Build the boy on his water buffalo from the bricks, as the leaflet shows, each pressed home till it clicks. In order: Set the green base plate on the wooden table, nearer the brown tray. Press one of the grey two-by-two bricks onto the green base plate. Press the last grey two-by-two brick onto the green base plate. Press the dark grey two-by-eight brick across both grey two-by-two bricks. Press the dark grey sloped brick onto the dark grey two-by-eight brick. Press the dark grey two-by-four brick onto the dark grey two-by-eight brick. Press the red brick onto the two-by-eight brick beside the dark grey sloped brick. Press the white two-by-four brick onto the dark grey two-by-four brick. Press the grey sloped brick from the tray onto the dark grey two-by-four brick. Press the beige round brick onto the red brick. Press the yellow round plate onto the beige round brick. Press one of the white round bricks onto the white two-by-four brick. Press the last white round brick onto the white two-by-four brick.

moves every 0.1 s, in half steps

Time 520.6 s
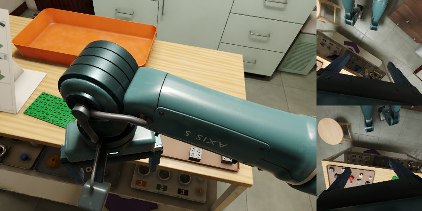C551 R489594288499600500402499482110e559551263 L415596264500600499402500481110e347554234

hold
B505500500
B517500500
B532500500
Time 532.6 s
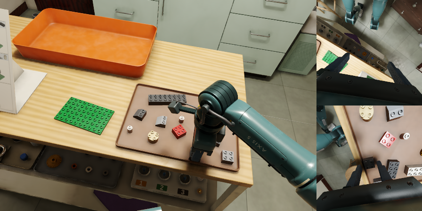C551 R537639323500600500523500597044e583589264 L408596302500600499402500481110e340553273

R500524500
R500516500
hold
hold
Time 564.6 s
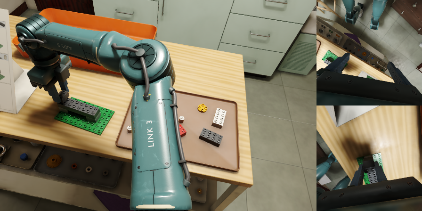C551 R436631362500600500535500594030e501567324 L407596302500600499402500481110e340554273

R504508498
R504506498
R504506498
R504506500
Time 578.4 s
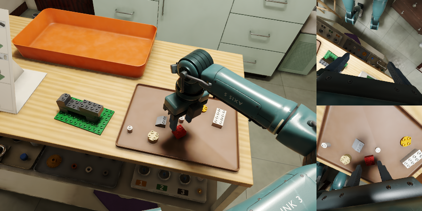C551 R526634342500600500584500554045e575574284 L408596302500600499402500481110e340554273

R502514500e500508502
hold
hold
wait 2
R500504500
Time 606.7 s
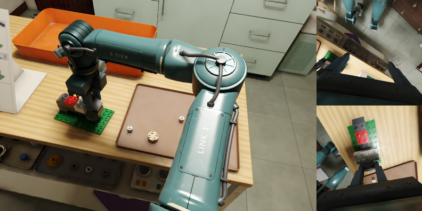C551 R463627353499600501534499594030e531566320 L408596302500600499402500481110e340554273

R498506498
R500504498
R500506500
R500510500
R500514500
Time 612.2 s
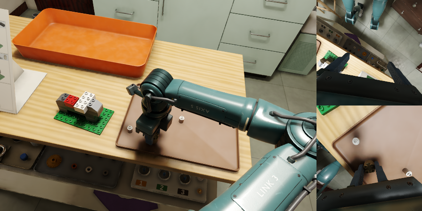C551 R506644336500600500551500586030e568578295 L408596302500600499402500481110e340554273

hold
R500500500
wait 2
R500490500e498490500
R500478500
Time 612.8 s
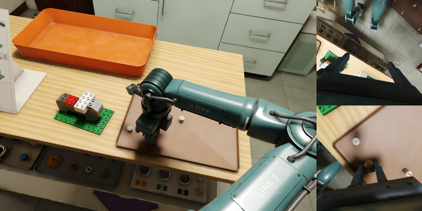C551 R506643336500600500551500586030e568577295 L408596302500600499402500481110e340554273

R498458500500498500500
R492442503
R473432513500496500500
R450434521500494500500
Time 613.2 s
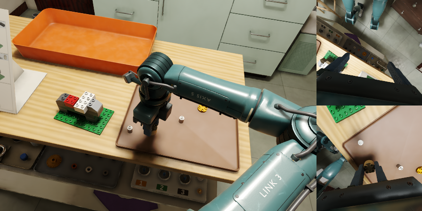C551 R505633337500600500550500587030e567573297 L408596302500600499402500481110e340554273

R426452527500494500500
R411470534500494500500e425464561
R405480537500494500500e417468560
R407482535502494500500e418476552
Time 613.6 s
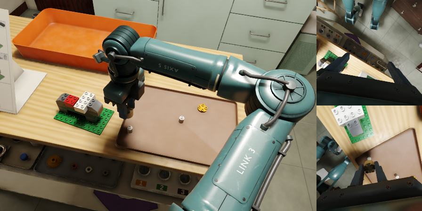C551 R487623344500600500546500589030e551566309 L408596302500600499402500481110e340554273

R409482534502492500500e416482546
R407482537500492502500e413486540
R405482537500494502500
R405482537502494500500
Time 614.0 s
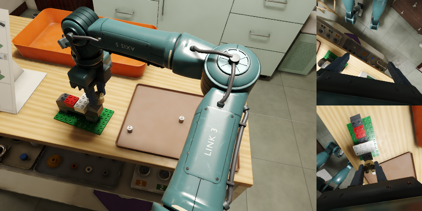C551 R464619352500600500540500591030e531563319 L408596302500600499402500481110e340554273

R407488535502494500500
R411496532500494502500
R434518526500494502500
R457538518
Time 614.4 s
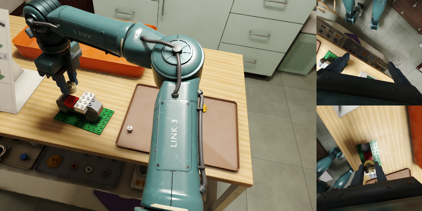C551 R445619359500600500536500593030e511564323 L407596302500600499402500481110e340554273

R481538510
R492526503
R500514500
hold
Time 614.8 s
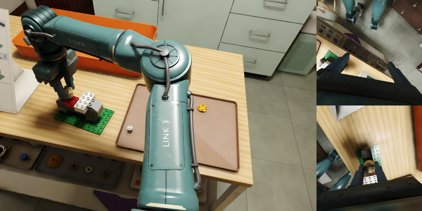C551 R442625360500600500536500593030e509567324 L408596302500600499402500481110e340554273

hold
hold
hold
R502504498
R506510495500500498500
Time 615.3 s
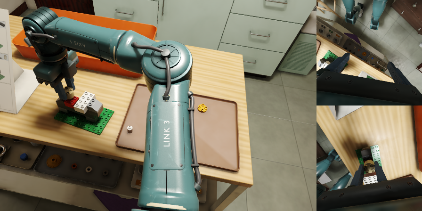C551 R443626360500600500536500593030e509567324 L407596302500600499402500481110e340554273

R506510497
R504508498
R504508498
R504506498
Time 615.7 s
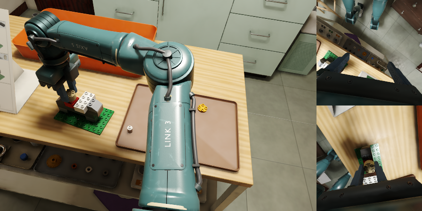C551 R444627359501600500536500593030e510568324 L408596302500600499402500481110e340554273

R502504498
R502506498
R500508500
R500514500
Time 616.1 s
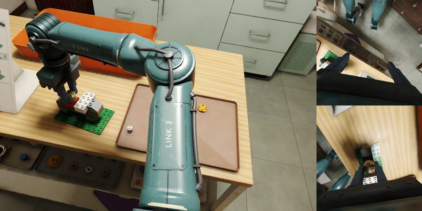C551 R444628359500600500536499593030e511568324 L408596302500600500402500481110e340554273

R500520500
R500524500
R500522500
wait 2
R500510500
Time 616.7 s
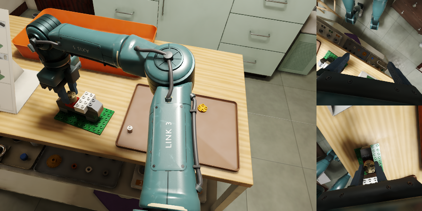C551 R444629359500600501536499593030e510569324 L408596302500600500402500481110e340554273

R500502500500500500512
R500500500
hold
hold
hold
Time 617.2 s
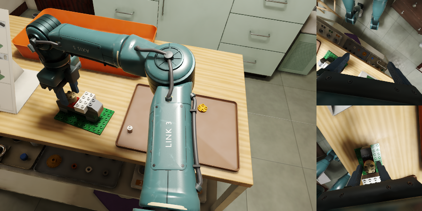C551 R444629359500600501536499593042e511569324 L407596302500600499402500481110e340554273

hold
R502488500
R504476502
R516460503500502500500
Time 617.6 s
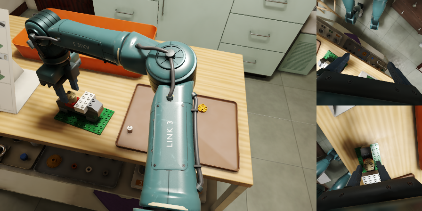C551 R445625359500600501536499593042e511568324 L407596302500600499402500481110e340554273

R534452503500506500500
R565466504500512500500e555476487
R589488506500516500503
R603502507500518500500
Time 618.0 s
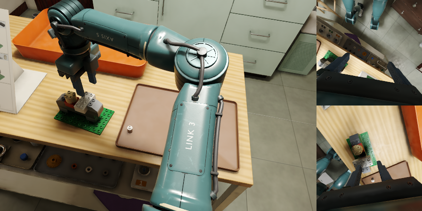C551 R461619360500600501545499589045e522563321 L408596302500600499402500481110e340554273

R605508506498516500500
R603512509498516500500
R603512509500518498500
R603512507500518498500
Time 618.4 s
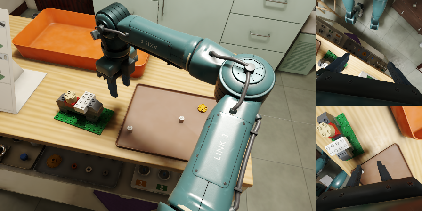C551 R484622362500600501556499583045e541566316 L408596302500600499402500481110e340554273

R605512506500518500500
R605512508500518500500e561510462
R603512509500518500500e555506461
R603510509500518500500
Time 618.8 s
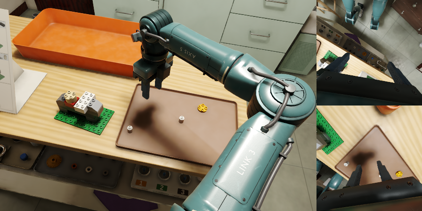C551 R507624364500600501567500574045e555568307 L407596302500600499402500481110e340554273

R603510509500516500500
R603512509500516500500
R603512509500518498500
R603512509498518498500
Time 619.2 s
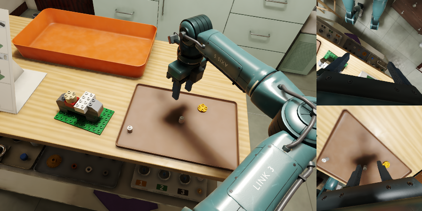C551 R530627366500600500577500564045e564573299 L407596302500600499402500481110e340554273

R601516507498518500500
R583524506500514500500
R561532504502512500500
R534530503502508498500
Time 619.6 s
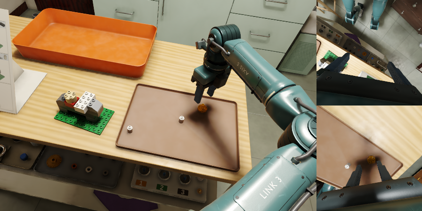C551 R547633366500600500583500556045e569576295 L408596302500600499402500481110e340554273

R514524503500506498500
R502512502
hold
hold
R500500500
